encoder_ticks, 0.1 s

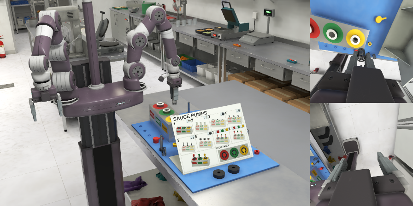R joints 22 8 2 116 0 54 -22, 359 -312 445, 0 0 -100, 0 -100 0, 94. L joints 89 9 23 135 3 13 -2, 65 422 286, 1 0 -100, 100 0 1, 25. Torso joints 971. Base. Camera 1785 -412 1023, -86 35 -37, 40 92 -4
2303,2138,2076,3365,2049,2662,1792,94,3065,2148,2313,3585,2083,2192,2020,25,971,0,0,2048

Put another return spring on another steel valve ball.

2303,2138,2076,3365,2048,2662,1793,94,3192,2203,2339,3555,2055,2138,1921,17,971,0,0,2048
